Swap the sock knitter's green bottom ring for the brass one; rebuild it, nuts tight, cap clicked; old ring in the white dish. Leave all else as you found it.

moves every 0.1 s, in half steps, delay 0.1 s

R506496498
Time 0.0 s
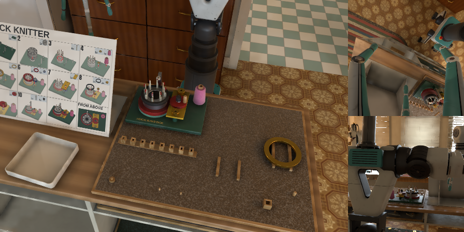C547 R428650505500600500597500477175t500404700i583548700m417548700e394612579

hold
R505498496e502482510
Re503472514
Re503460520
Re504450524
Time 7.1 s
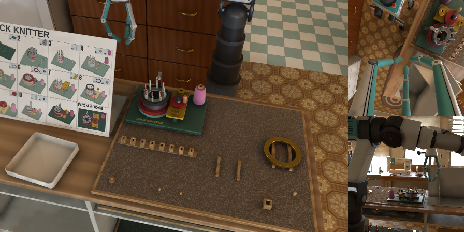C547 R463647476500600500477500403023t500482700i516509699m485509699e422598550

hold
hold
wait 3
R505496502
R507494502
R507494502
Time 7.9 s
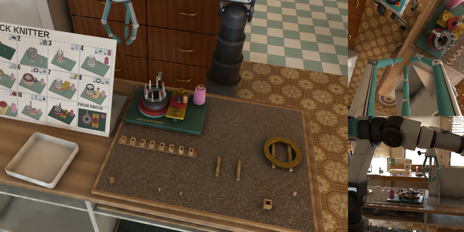C547 R463647476500600500481500402023t500482699i516509700m484509699e422598550

hold
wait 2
R506498500
R509500497
R518506491499500498500e499496498
R527510486499500496500e499496492
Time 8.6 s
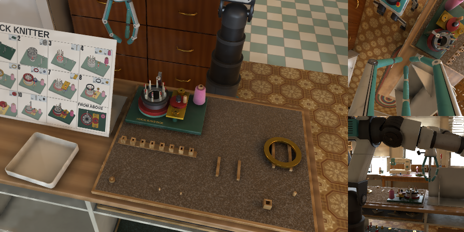C547 R464647476500600500481500402023t500482699i516509700m484509699e422598549

R537516480498500494500e500494483
R546520475498500494500e501498474
R555522469498500494500e502498465
R561524469500500494500e504496458
R565524468e504490452
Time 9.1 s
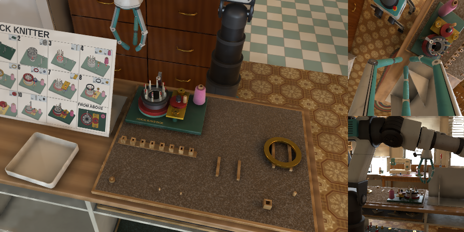C547 R472651471504600499481500402024t500482699i516509700m484509699e422599543

R566524470e505486449
R564524470e506478447
R561522474500498500500e504474452
R554522478499498503500e504466454
R545520484499500504500e506466457
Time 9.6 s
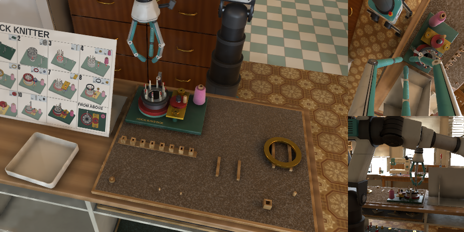C547 R487657463505600500482501402024t500482699i516509700m484509699e424595527

R536518487499500504500e506466464
R526514490499500504500e505468473
R519510493499500504500e506470476
R514508497499502504500e505474483
R510504498e502482493
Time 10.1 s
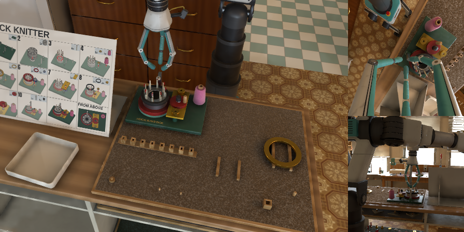C547 R493661461502600500482500402024t500482699i516509700m484509699e426589520

R504502501501500502500
hold
R503498501
hold
hold
hold
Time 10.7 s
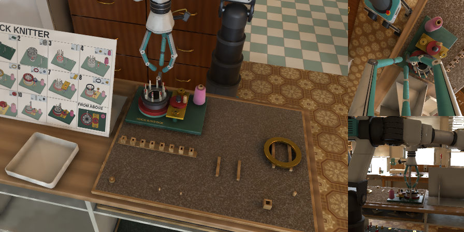C547 R494662460500600500481500402024t500482699i516509700m484509699e426587517

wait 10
R504508499
R504520499
R503534497
R504540499
R504538499
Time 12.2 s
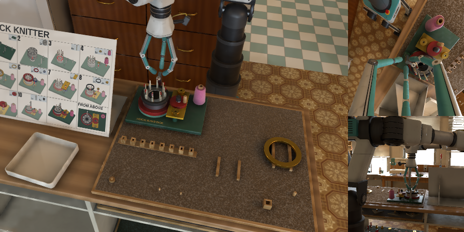C547 R494666460500600500481500402024t500482699i516509700m484509699e427588517

R503530501
R503516501
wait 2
R503498501
hold
Rt500502500i497499500m502499500
Rt500505500i496498500m504498500
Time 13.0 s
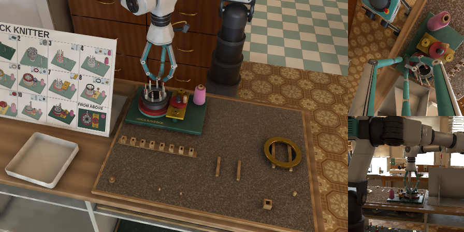C547 R494671459500600500481500402024t500482699i516509700m484509699e427591517

Ri496497500m504498500
Rt500505500i496497500m504498500
Rt500505500i496497500m504498500
Rt500505500i495498500m504498500
Rt500505500i499500500m501500500
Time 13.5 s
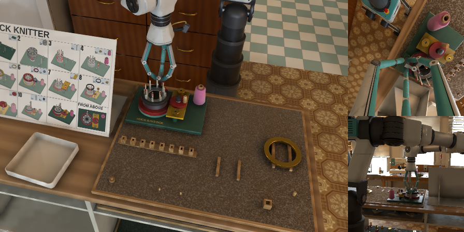C547 R494671459500600500481500402009t500490699i510505700m490506700e427591517

Rt500505500m500500499
Rt500501500i496499499m503498499
Rt500503498i490495496m510494496
Rt500506497i485492494m515492495
Rt500509496i484492493m517493494
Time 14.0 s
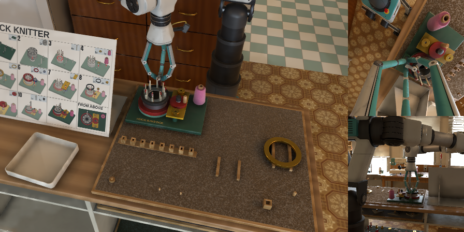C547 R494671459500600500481500402005t500494699i509504700m490504699e427591517

Rm516494494
hold
Ri484493494
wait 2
R503488501
R503476501
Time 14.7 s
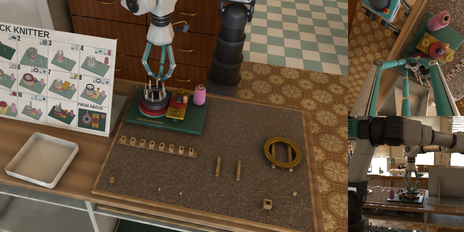C547 R494671459500600500481500402004t500495698i509503699m491504699e427591517

R503466501i483494494m516495494
R503464501
R503470501501512502500
R503476501501530502500
R504484501499558504500
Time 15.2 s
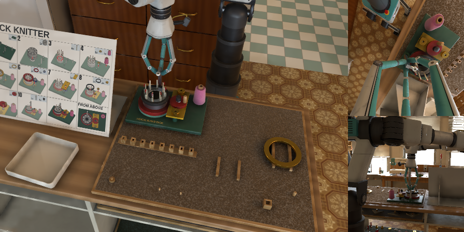C547 R494665459500600500475500403003t500495698i509504700m491504699e427589516

R506490500499584504500e501498496
R506496498498604505500t500507498i483494494m516496494e504500492
R506498498498614505500
R506498498496620506500
R508498499496620506500
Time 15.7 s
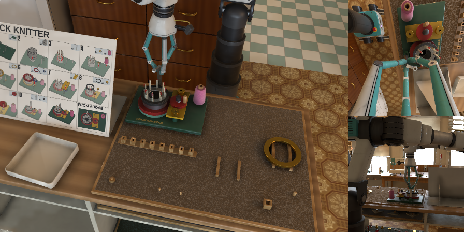C547 R494664459497600500420498439003t500496698i509504700m491505699e428589514

R506498500496612506500e502500493
R506498498496600506500
R504498499495576504500t500506498i482495493m516495494
R504500501497552503500
R503500501496530501500
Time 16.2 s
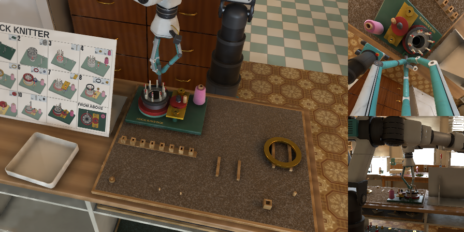C547 R495664458494600501401494510004t500496698i509504700m491505699e429589511

hold
hold
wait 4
R505498502501502502500
R505498502504508505500t500505498i482495493
R505500502504510505500
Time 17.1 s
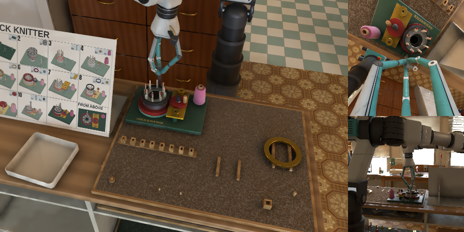C547 R495664458493600500402493519004t500496698i509504700m491505699e429590511

R504500501501508504500
R503504501
R503506503
R503510503
R503510501
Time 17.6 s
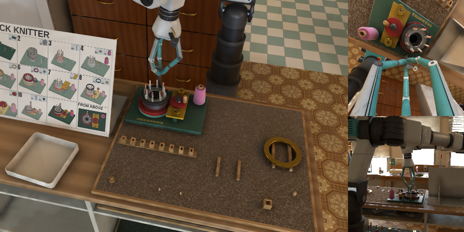C547 R495666459491600502403491524004t500496698i509504700m491505699e430590509

R503510501t500504499i481496493
R503510501
R503510501
R503512501t500504498m517496494
R503512501
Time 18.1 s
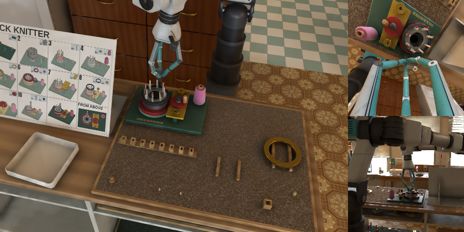C547 R495668458491600502403491524004t500495699i509504700m491505699e430592509

R503510501
R503510501
R503510501i481496492
R503508501
hold
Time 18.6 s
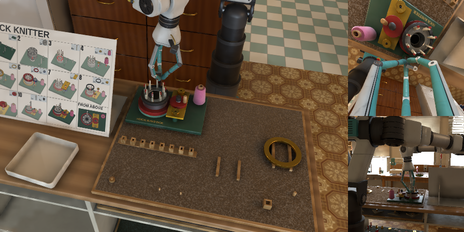C547 R495671458491600502403491524004t500495698i508504700m491505699e430593509

Rt500503499
Ri481496493
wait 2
Rt500502500i490498497m509498497
Rt500501500i500500501m500500501
R503496501t500499500i501501500m499500500
R503494501t500498500m499501500
R503482501t500497500i501501499m499501499
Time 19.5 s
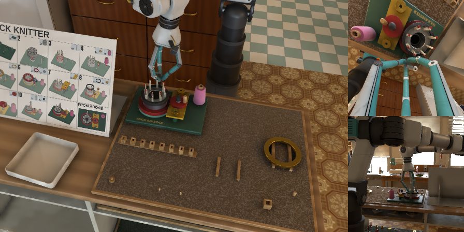C547 R495672458491600502403491524006t500495699i510505700m489506700e430593509

R503468501500502500500t500497500i502501500m498501500
R506450498500506500500t500490501i507504500m494504500
R511440490499512498500t500490501i506504500
R526454467497532497500m497502500
R540476447496552495500t500497500e521498458
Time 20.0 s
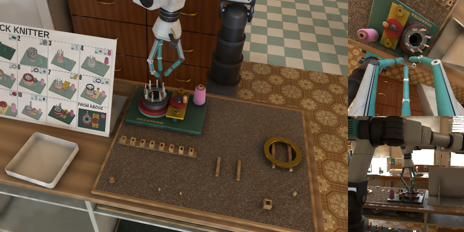C547 R496663457492600502405492529024t500483700i517509700m483510700e431590507

R552494428494570494500e533506443
R561504421493578492500e536512442
R556514426495574491500e537518448
R546520439495562493500
R531526461496542495500
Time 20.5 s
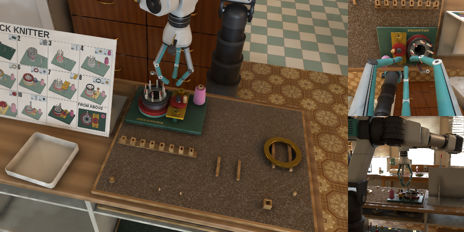C547 R507663441498600501431498573026t500481700i517510700m483510700e439592494

R517526481
R507518495
hold
R503500501500500500500
hold
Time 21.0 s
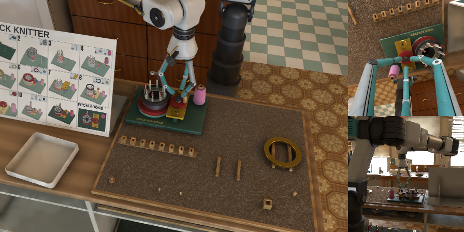C547 R510668437500600500442500581026t500481700i517510700m483510700e441595493

hold
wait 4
R501514502
R501530502
R501540502
R503536501
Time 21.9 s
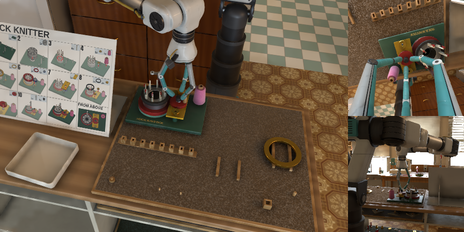C547 R510671437500600501442499581026t500481700i517510700m483510700e441596493

R503522501
R503510501
hold
hold
hold
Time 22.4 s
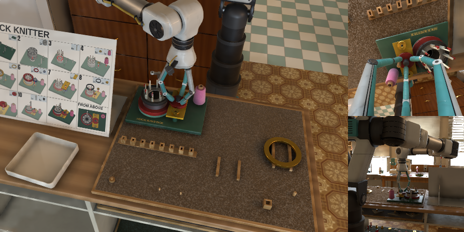C547 R509675437500600501442499581026t500481700i517510700m483510700e441598493

Rt500503500i497499500m503498500
Rt500505500i495497500m505497500
Rt500505500m505497500
Rt500505500i495497500m505497500
Rt500505500i495497500m505497500
Rt500501500i498499500m503498499
Rt500509496i489494495m513492494
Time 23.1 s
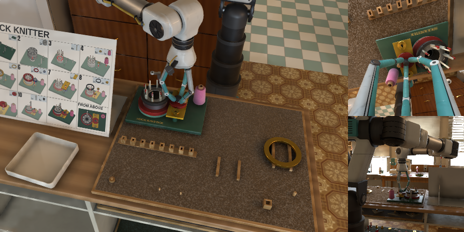C547 R510675437500600501442500581012t500487699i511506700m489506700e441598493

Rt500517493i479488490m523487489
Rt500523490i472484485m529484485
Rt500521491i473485486
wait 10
R501494502
R501492502
R503488501
R503486501
R503484501
R501486502
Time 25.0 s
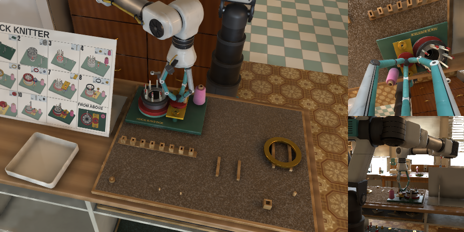C547 R510674437500600500442500581011t500489698i510507699m489505699e441597493

R503488501t500518493i473483486m529487486
R503490501
R503492501
hold
Ri474482486m530487486
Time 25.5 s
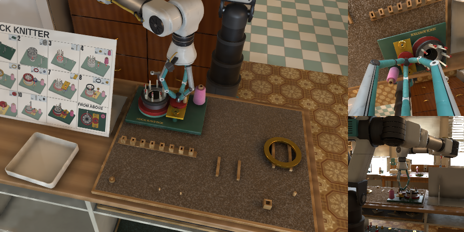C547 R510672437500600500442500581011t500489698i510507699m489505699e441597493

hold
hold
R503482503t500514495i477486489m524490489
R507468502t500511497i480488491m520492491
R527464492t500509498i483490493m517493493
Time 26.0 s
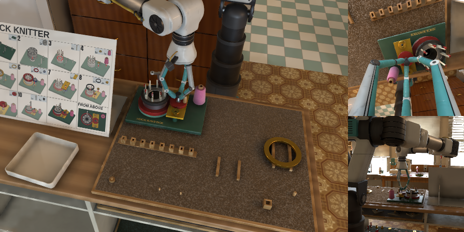C547 R510671437500600500442500581011t500489698i512506699m491507699e441597493

R553476483t500507499i484492494m514493495
R583498472i484494494m511494496
R605518466t500506499i486498496m507494497
R614534463t500504499i488500497m505494498
R615546465t500503499i489499497
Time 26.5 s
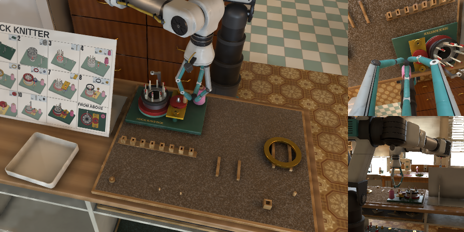C547 R527670431500600501442499581013t500488700i512506699m490508700e453598480

R597564469i491497497
R577580476i492495497m509496497
R546580485m509497497
R524568496i491495497
R510548498t500505498m510496496
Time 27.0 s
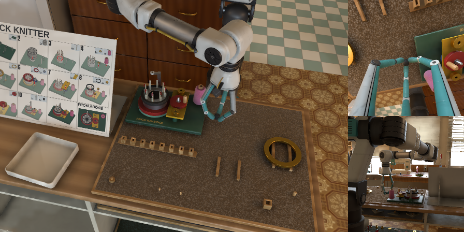C547 R541685426499600501442499581013t500487700i512506699m489507700e466605472

R504532501t500504499i492497497m508496497
R503516501
Rt500503499
Rt500504499i491496497
Ri490496496m509496497
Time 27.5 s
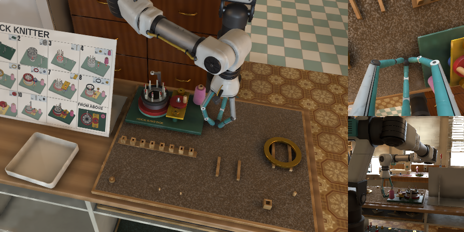C547 R542690426500600500442500581013t500487699i512507699m489507699e467608472

Rt500505498m509495497
Ri492496497m507496497
Rt500501499i497499499m503499499
R501500502t500499500i501500500m499500500
Rt500498500i501501500m499501500
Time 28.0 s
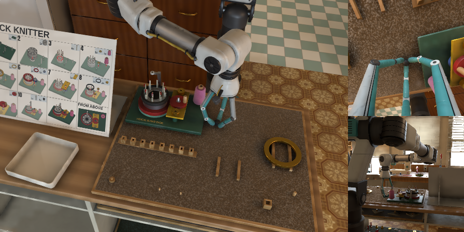C547 R542690426500600500442500581014t500487699i512507699m489507699e467608472

R501496502t500498500i502501500m498501500
R503484501t500497500i502502500m497502500
R501468504t500494501i505503501m494504501
R498444505500496500500t500490500i509506500m491505500
R488424507500490500500t500486500i513507500m488507500
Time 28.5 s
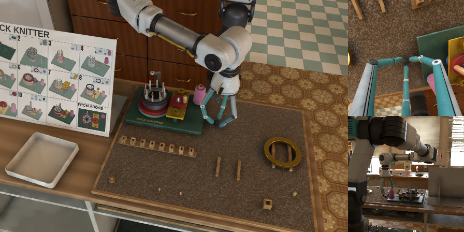C547 R542686426500600501441500581030t500479700i518511699m482511700e466606472

R466412512500476500500t500484500i514508500m486507500
R446412522500462500500t500486500i512507500m487507500
R424424530500448500500
R410438535500438500500
R403450537500432500500e418460566
